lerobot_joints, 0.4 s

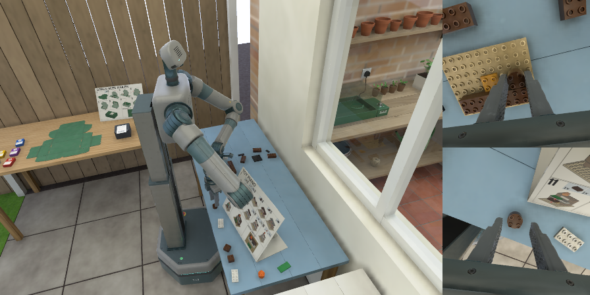R joints 48 38 -125 133 -158 79 -90, 200 -182 57, 0 0 -100, 42 -91 0, 49. L joints 51 17 -121 118 36 -77 123, 244 43 29, -2 0 -100, 8 -100 0, 30. Torso joints 888. Base. Camera 238 -1368 1358, 2 80 -60, 99 -7 -7
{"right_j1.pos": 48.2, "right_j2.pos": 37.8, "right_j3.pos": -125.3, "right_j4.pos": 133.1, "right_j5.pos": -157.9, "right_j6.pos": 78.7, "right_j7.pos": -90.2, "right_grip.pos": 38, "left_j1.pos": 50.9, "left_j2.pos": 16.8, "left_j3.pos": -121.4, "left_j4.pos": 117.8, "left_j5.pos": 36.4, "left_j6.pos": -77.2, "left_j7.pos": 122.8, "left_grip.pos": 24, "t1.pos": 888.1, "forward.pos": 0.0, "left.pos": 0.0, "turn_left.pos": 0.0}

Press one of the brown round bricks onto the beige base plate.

{"right_j1.pos": 46.6, "right_j2.pos": 36.9, "right_j3.pos": -125.4, "right_j4.pos": 129.3, "right_j5.pos": -158.9, "right_j6.pos": 76.2, "right_j7.pos": -90.7, "right_grip.pos": 38, "left_j1.pos": 51.0, "left_j2.pos": 16.7, "left_j3.pos": -121.4, "left_j4.pos": 117.8, "left_j5.pos": 36.6, "left_j6.pos": -77.3, "left_j7.pos": 122.8, "left_grip.pos": 0, "t1.pos": 888.3, "forward.pos": 0.0, "left.pos": 0.0, "turn_left.pos": 0.0}
